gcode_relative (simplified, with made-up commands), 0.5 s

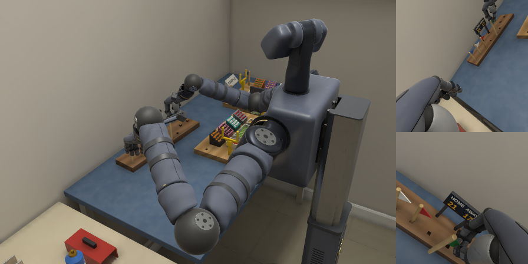R 631 -147 162, 2 0 -100, 100 -8 2, 0, tips 16 42 124, 23 54 125, 7 52 126, -10 42 56, -22 42 51. L 381 330 322, 0 0 -100, -87 50 0, 96, tips 15 9 124, 21 -103 125, 4 -103 125, -12 -104 122, -27 -99 105. Base. Camera -245 1009 976, 46 -71 -53, -85 -52 -3

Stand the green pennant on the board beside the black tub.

T1 G91 G1 X-112.8 Y-37.7 Z-2.4 A-0.4 B-2.2 C2.4 S0.0
